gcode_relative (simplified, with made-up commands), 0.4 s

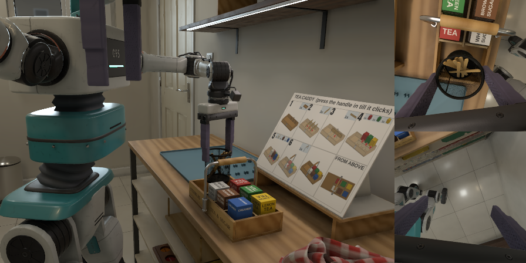R 288 -359 417, 0 0 -100, 0 -100 0, 128. L 412 144 153, 1 0 -100, -69 -73 -1, 89. Base. Camera 454 -798 432, -11 97 -21, 99 11 1

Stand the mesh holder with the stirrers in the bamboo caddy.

T2 G91 G1 X-0.1 Y-0.2 Z-35.3 A0.0 B0.0 C0.0 S85.9
